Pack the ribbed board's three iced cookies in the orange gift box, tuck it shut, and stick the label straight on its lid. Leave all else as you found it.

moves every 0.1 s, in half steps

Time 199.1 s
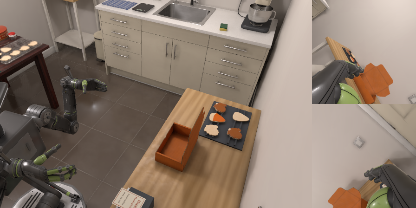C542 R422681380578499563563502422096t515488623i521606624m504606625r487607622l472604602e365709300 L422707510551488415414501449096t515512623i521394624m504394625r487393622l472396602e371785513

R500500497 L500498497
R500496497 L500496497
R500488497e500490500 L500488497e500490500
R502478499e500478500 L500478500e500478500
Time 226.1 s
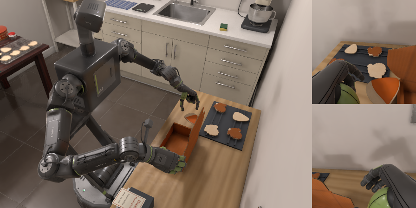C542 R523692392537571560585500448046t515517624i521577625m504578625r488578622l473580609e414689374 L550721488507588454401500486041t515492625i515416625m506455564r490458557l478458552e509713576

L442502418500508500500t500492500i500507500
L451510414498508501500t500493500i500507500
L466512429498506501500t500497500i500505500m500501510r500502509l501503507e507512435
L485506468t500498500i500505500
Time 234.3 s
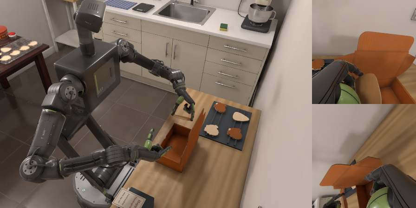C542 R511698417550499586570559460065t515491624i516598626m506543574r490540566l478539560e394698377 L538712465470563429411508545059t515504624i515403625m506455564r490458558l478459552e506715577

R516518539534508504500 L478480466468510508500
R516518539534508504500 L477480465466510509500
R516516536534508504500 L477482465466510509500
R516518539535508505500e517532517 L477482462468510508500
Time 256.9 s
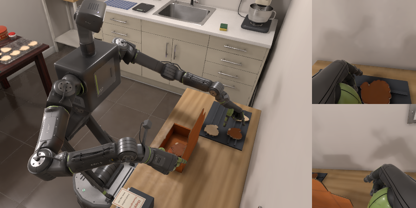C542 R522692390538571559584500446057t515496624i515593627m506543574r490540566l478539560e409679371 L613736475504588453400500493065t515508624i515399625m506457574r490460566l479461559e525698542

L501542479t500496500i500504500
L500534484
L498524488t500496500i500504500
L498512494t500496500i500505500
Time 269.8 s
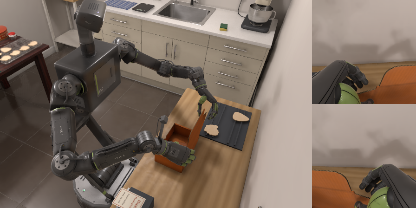C542 R537705410538571559584500446026t515528624i521568625m504569625r488568622l473570609e425687375 L564707460473571435408500539029t515474624i521431625m504431625r488432621l472430609e519706562

R504516525500506500500t500501501i500497501m500496501 L480518485500496500500t500497500i500504500m500504500r500503500
R501512517500512500500t500502500i500496500m500495500r500495500l500496500 L485512491500488500500t500496500i500505500m500505500r500505500l500505500
R499506511500518500500t500503500i500496500m500495500 L492504496500482500500r500503500
R498500504500524500500t500504500i500494500m500494500r500495500l500495500 L496500501500476500500t500497500i500504500m500505500r500505500l500505500
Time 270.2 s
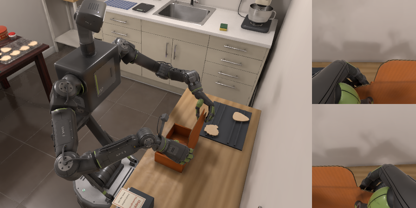C542 R538708412544571555577500437018t515530624i521563625m504564625r488563622l472565609e426690376 L562710458480571432404500529019t515471624i521437625m504436625r488437621l472435609e518709561

R497498503500526500500i500496500m500495500 L497500503500474500500t500496500i500504500m500505500r500503500
R497500503500528500500t500503500i500496500m500496500r500497500l500496500 L497500503500472500500i500505500m500505500r500503500l501503500e495510491
R495500504498532501500t499500500i500499500m500499500l500498500 L494500502500468500500t500496500m500503500r500502500
R494498505498534501500t500505499i500496499m500499499r500494500l500500501e522510511 L491500502500466500500t500499500i500501500m499500500r500505500
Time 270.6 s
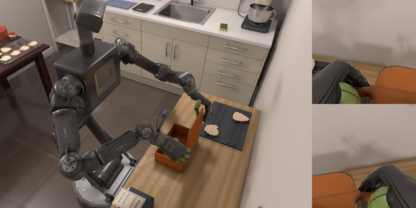C542 R538708412556571543561500421012t515532624i521559626m504559625r488559622l472562609e428693378 L562710458496571430400500506011t515467624i521442625m504441625r488441622l473438609e516712559

R493498508500536500500t501512496i500493497m500497498l500499500e527512514 L491500502500464500500t500493498i500502499m500501499
R493500508500536500500t502517494i499492497m500496498e531518519 L491498502500464500500t501487496i500505498m500503499
R495500507500536500500t502515495r500496498l500497499e536516522 L491498502500464500500t501484494i500507497m500503498r500503499
R495500507500536500500i500497499e540512524 L493500501500464500500m500502499
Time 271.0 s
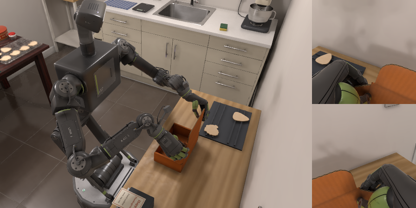C542 R538708412566571526537500407002t515538623i520553623m504556624r487557622l472562609e434696382 L562710459515571431402501479001t515462623i521447623m504444624r487443622l473437610e514715553

R495500507500536500500i500496499m500498500 L493500501500464500500t502487496i500504499m500503499
R495500507501534502500l500499500 L493498501500466500500
R495500507501528502500t503512496 L494498502500472500500
Ri500495498m500497499 L497498503498488501500t501489497
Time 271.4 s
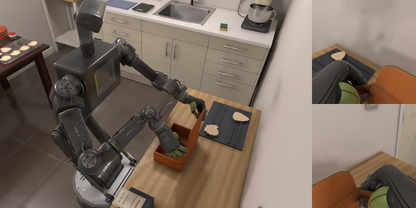C542 R537707413570571512516500401001t514538623i521553624m504556624r487558622l473561609e442699387 L561710459530570436409501459000t515461623i521448623m504445624r487443622l473438610e512718544

R500500500500494500500t503510497r501497499 L501500502498508501500t501492497i500501500m500501500
R502500496502480499500t502505498i500498499m500499499r500498499 L505500503497524500500t501496499r500502499l500501500
R501500494502470496500t500499500i499500500m500501500r499500500l500501500 L508500504497532500500t500500499i500501500m500500499r500499500l500499500e508490548
R501500494502466496500t500498500i500502500m500502500r500502500l500502500 L508500504497536500500t500502500i500498500m500498500r500498500l500497500
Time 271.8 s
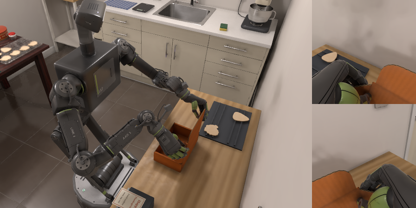C542 R537708412568569524533500405003t514537623i521553624m504557624r487558622l473562609e437698384 L562710459517569430403500476002t515463623i521448624m504445624r487442622l473437610e513717550

R502500493502466496500i500502500l500502500 L508500504494538499500t500503500i500496500m500496500r500496500l500497500
R503498495502466496500t500499500i500502500m500502500r500502500l500502500 L507498502494536499500t500500499i500498500m500498500r500499500
R503498497502466496500t500499500i500502500m500502500r500502500l500502500e468480479 L507496502497528500500t500502500i500497500m500497500r500497500l500498500
R504498499500466497500 L504496502497518500500t500506501i500493501m500494501r500493500l499496500
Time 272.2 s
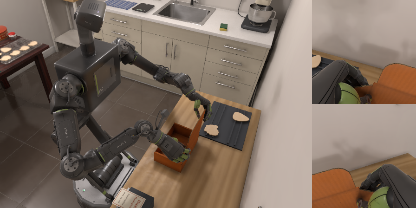C542 R538708412561568541556500417007t514535623i521556624m504559624r487561622l473565609e429695379 L563710459500567426400500499009t515466623i521444624m504441624r487439622l473434610e514714559

R505496503500466497500i500504500m500502500r500504500 L498496501497508500500t500508501i500491501m500493501
R505494509502466499500t500501500i500502500r500503500 L498498501t500506501i500493501
R507496512500468500500t500501500l500499500 Li500496501m500497501
R508496514500466500500t501499501i500503501m500501501r500498499 L502500512497498500500i500497501
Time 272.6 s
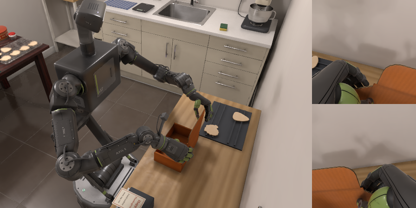C542 R540708415548567556575500434009t514535623i521558624m504561624r487564622l473565609e427691377 L563710459499566425400500501023t515473624i521435625m504434625r487433622l473431610e514714560

R508496514500466500500t502503500i500501501m500500501r500493499l499495500 L504502527494496499500
R507496512499470498500t502507498i500498500m500498500r500498500l499499500 L509504547489488499500t500501500i500498500m500499500l500499500
R506496513500476497500t501509497i500496499r501495500l500496500 L513504561488480497500
R503496510502484499500t501508498i500496499m500497499l500496500 L514506566489476499500i500499500m500498500r500499500
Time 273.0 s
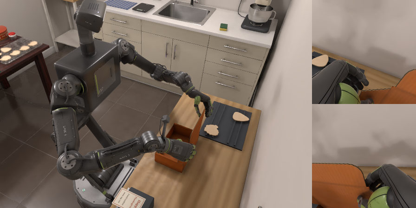C542 R541708417536567565587500451002t516541621i521557624m504559625r488558622l472561609e429689377 L566711469508561421400501490026t515474624i521433625m504433625r487433622l473430610e510717567

R501496504500492500500t501508498i500495499m500497499r500496500 L519506565492472499500m500499500e475514533
Ri500495498r500498499 L527506543494468499500t500501500i500499500m500499500l500499500e485514504
Rt501508497i500493498m500497499r500497499l500498500 L538504513497466500500
Rt501508497l500498500 L530502486497472500500
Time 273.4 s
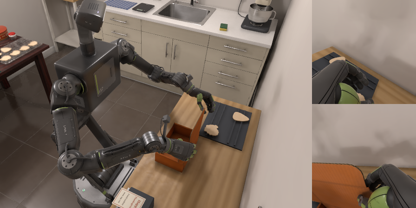C542 R541707418535567565588500453000t516542622i521556624m504557624r487557622l472557609e429689377 L574713476527557423405500467028t515474624i521432625m504432625r487432622l473429610e506720568

Rt501509497l500498500 L507500474500484500500
L484498477
Rm501497500l500499500 L468498492500498500500
Ri499493498l500499500 L462498500499496498500
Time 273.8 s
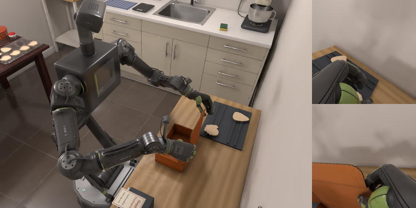C542 R541708417535567565588500453000t515542622i521556624m504557624r487556622l472556609e429688377 L572713473531558424407500463026t514473624i521432625m504432625r487432622l473429609e505723562

Rt501510496 L463498502500492500500
Rm500497499l500499500 L474500500500492500500t501503500
Rt502511496l500499500 L486500498
Lt502504501
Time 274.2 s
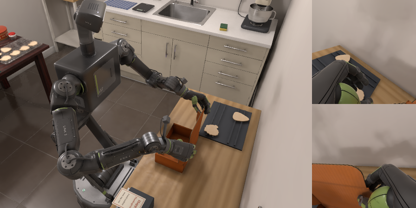C542 R541707417535567565588500453000t515542622i521555625m504556625r487556622l473554609e429688377 L567713473535557426409500458025t514472624i521432625m504432625r487432622l473429609e503725560

Lt502505501
Lt502505501
R498500507500504500500t502514494i500491496m500496498r501497499 L488500497500496500500t502505501
R497500505500510500500t503515494i499490496 L473500496500488500500e495508481
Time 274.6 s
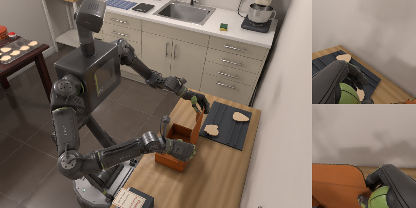C542 R541708417537567564587500451000t515542622i521555624m504556625r488557622l473554609e429689377 L566713473537557427410500456027t515474624i521432625m504432625r487432622l473429609e503725560

R495500507501510502500m500495498e502496499 L466500489t502506501i500499500m500499500r500498500l500499500
R497500505501506502500 L467500481500504500500t502506500
R499500506500504500500r500496498 L476500476497518500500t502507500i500498500m500497500r500497500l500497500
R499500506i500491497l500499500 L488500476496530498500i500498500
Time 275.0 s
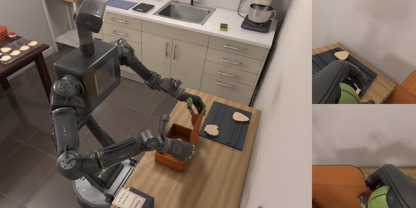C542 R541707417540567563585500447000t515542622i520555624m504556625r488557622l473554609e429688376 L560713469532556424408500461033t516478624i521430625m504430625r487429622l473427610e501727558

L499500483496534498500t500506500i500497500m500497500r500498500l500497500
L502500486496536498500t500505500i500498500
L503500488494536499500t500506500i500498500r500498500
L504498486494534499500t499506500
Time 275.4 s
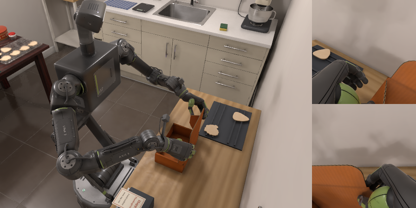C542 R541707417540567563585500447000t515542622i520555625m504556625r487557622l472554610e428688376 L560713466513553417401500485037t516479624i521428625m504428625r487427622l473425610e504723566

R498500504500498500500 L504498486494534499500i500499500m500499500l500499500e522466531
R498500504500496500500 L504498486494536499500
L503498488496536501500
R498500504500498503500 L502498486494534502500t500503501
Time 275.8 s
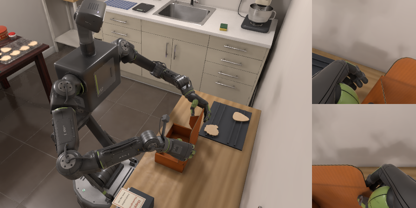C542 R541707417539567564586500449000t515542622i520555625m504556625r487557622l472554609e428688376 L560713462487550414401500515040t514482624i521427625m504427626r487426622l473424610e509715572

R498500504500496503500 L502498486496534501500t501499501i500501500m500501500
R500500503500496500500 L502498486496534501500t501492499i500504499m500503499l500501500
R500500503500496500500 L500498484498534501500t502486498i500507499m500504499r501502499l500502500
L500498484498534501500t502481496i500509498m501506499
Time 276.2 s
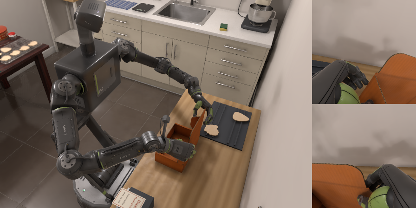C542 R541707417536567565587500451000t516542622i520555625m504556625r488556621l473553609e429688376 L561713459465548420408500540028t514474623i521432625m504430625r488427622l473426609e515707573

R498500504500496500500t503516493r500498499 L497498484498532501500t502487497r500504500l499503500
R498500504500496500500 L496498485497528500500t502491498i500506499r500507500l499507500
L494496487497526500500t502491498i499506499m500503499
L493496488500522500500
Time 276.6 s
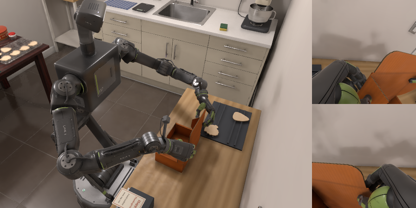C542 R541707417535567565588500452000t516542622i520555625m504556625r487556621l473553609e429687376 L560714456449547428418500558016t515466622i521436624m505435624r488434621l472432610e518706566

L491496489500516500500t502489497i500508498m500505499r500505500l500505500
L492498491i500508499
L492498491500504500500t502490497i500508499m500504500r500504500l500504500
Lt502488496i500508498r500503500l500503500
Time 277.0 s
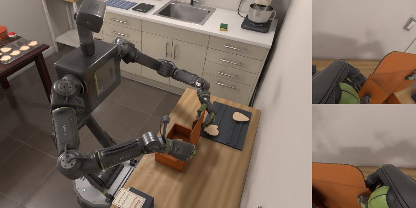C542 R541707417535567565588500452000t516542622i520555625m504556625r487556621l473553609e429687376 L560713455445547431422500562010t515464622i520439624m504439623r488439621l472437610e519706562

L491498495500494500500t502487496i500508498m500503500r500503500l500503500
L490498498500486500500i500508498m500503500r500503500l500503500
Ri500490496r500499500 L489498499500482500500e497496525
L487498500500480500500t501489496i500508498m500503499r500502500l500502500e497494525
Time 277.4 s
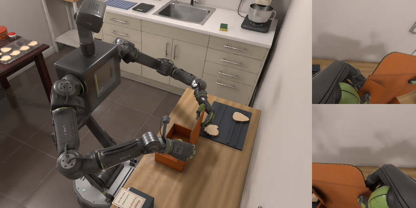C542 R541708417535567565588500453000t516542622i521555625m504556625r487556622l473553609e429688376 L559714455453547425416500554003t515460621i521442624m504442624r488442621l472440610e519705566

L490496500500484500500t501489496m500503499r500502500l500502500
Li500507498r500502500
Lm500503500r500502500l500502500
Lt501491497i500506499m500502500r500502500
Rt501508497i499495498m500498499r500499500 Lt501489496i500507498r500503499
Rt499500500i500499500m500499500r500501500 Lt501487495i500508498m500503499l500502500
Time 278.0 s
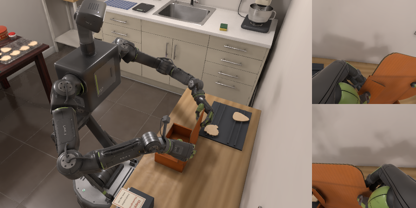C542 R541708417535567565588500453000t516542622i521555625m504556625r487556622l473553609e429687376 L559713455457547423413500549001t515460622i521444624m504443624r488444622l472443610e518705568

Rt500498500i500502500m500502500r500502500l500502500
Rt500496500i500504500m500504500r500505500l500505500
Rt500490501i500510500m500509500r500509500l500511500 Lt501486495m500504499
Rt500488501m500509500r500508500 L494498499t501489497i499507498m500503500l500501500
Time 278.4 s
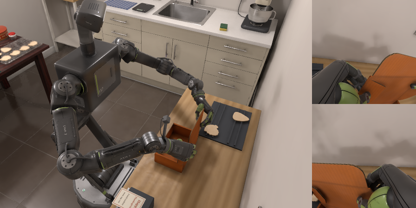C542 R541708418535567565588500453008t515537623i521560625m504561625r487562622l473559609e429688376 L559713454457547423413500549001t515460622i521444624m504444624r487445622l472445610e518705568

R498496501t500491501m500506500l500507500 Lt500492498i499505499m500502500
Rl500506500
Lt500489496i500507498m500504499r500501500l500502500
hold
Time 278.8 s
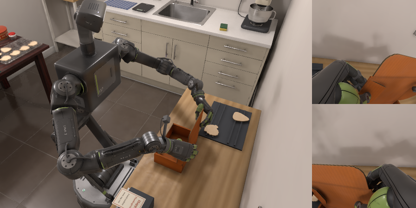C542 R541708418535567565588500453023t515528624i521566625m504566625r487567622l473568609e429688376 L559713454457547423413500549001t515460623i521444625m504444625r487445622l472446610e518705568

R495498497500504500500
R488498489502514499500t500499500
R483500483503524497500
R480502478503530497500
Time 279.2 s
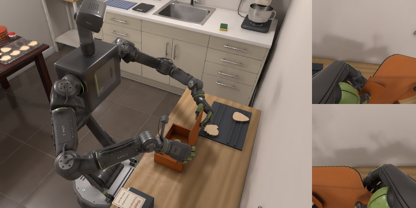C542 R540708415542566562583500444024t515527624i521566625m504566625r487567622l473569609e426688376 L559713454457547423413500549001t515461623i521445625m504445625r487445622l472447610e518705568

R478502476503534497500i500501500
R477502475503534497500
R477502475503534497500
R479502473503536497500
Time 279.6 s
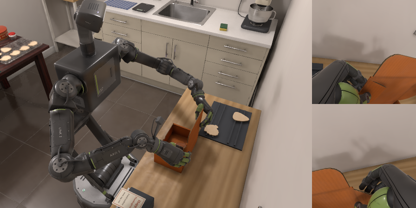C542 R536708410556564553568500427024t515527624i521567625m504566625r487567622l473569609e420692376 L559713454457547423413500549001t515461623i521445625m504445625r487445622l472447610e518705568

R472502469503534495500t500499500m500501500r500501500l500501500
R463504460504532492500
R464504455502532493500i500501500r500502500l500501500e468506498
R474504454503532495500
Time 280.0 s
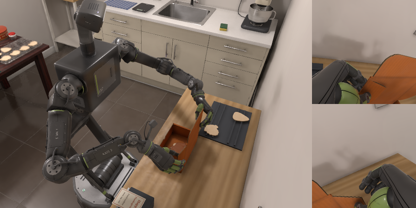C542 R529709400572559535544499410026t515526624i521567625m504567625r487568622l473570609e414695376 L558713454457547423413500549001t515461623i521445625m504445625r487445622l472447610e518705568

R494506461503530497500t500499500i500501500m500501500l500501500 Lm500504498
R520504471500530500500
R531502493500524500500
R519500518500512500500
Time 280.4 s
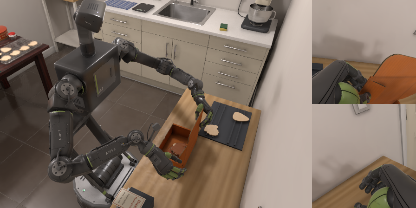C542 R532710393579557520524500403028t515525624i521568625m504568625r487569622l473570609e419699379 L559713454457547423413500549001t515461623i521445625m504445625r487445622l472447610e518705568

R501498527
R488498530t500498501 Lt500487495i499507497m501505498r500503499
R486498524 Lt500485495i499509497
Rt501495501 Lt500483493
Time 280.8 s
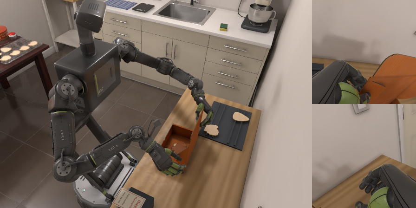C542 R531710397580558519523500403024t514529624i521568625m504568625r487569622l473571609e420701380 L559713455457547423413500549001t515461623i521445625m504445625r487446622l472447610e518705568

Rt502495501 Li499510496m500505497
Rt502494501 Lt501482492m500506497
Rt503494501 Lt501482493
R494500512500502500500 L494500499500492500500
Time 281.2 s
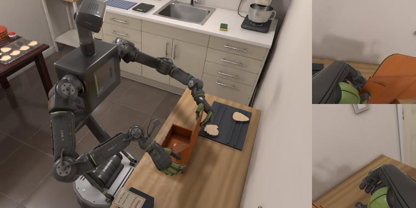C542 R531710397580558519523500403026t514527624i521568625m504568625r487569622l473571609e420701380 L559713455457547423413500549000t514460623i520445625m504445625r487446622l472447610e518705568

R483500527500510500500 L493500501500480500500
R477498539500512500500t502494501i500501500m500501500l500501500e520514512 L490500500500478500500
R482498548500510500500e527514514 L490500500500480500500
R494498543499498498500t501493500i500502500m500502500r500502500l500502500 L494500499500486500500
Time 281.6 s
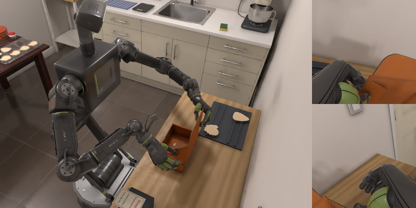C542 R527710403581558512515500401030t516524625i521569625m504569625r487569622l473571609e423704382 L558713455469547417406501535000t514460623i520445625m504445625r487444622l472447610e517706571

R506500533500480497500
R512500521502468496500t501494500i500502500m500502500r500503500l499502500
R513498513502464496500
R513498510502462496500t500494500i500502500m500502500r500502500l500502500
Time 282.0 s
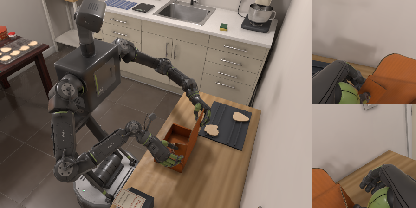C542 R530711409578555529534500406034t516522624i521571625m504571625r487572622l472573609e420702380 L559713455471547417406501533000t514460623i520445625m504444625r487444622l472447610e516707571

R515500509502462493500l500502500e475474482
R515500506503464495500t499493500i500502500m500502500r500501500l500502500 L497500500500504503500
R515498506503464495500 L497500500500506503500
R513498507503464495500t500495501r500501500l500501500 L499498498500506500500
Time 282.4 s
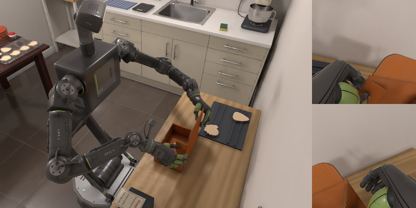C542 R533711411569552551559500419041t515517624i521573625m504573625r487573622l472575609e415697377 L558713455468547417407500536000t514460623i520445625m504444625r487444622l472447610e517706571

R513498507503464495500t500497501 L499498498500506500500
R515498509505464496500t501502500i500499500 L497500500500508500500
R514496512503464497500t501510499i500496500m500498500e523442484 L497500500500508500500e507488497
R513496510503468497500t502516498i500493499m500497500r501498500l500498500e529432485 L499500498500508500500
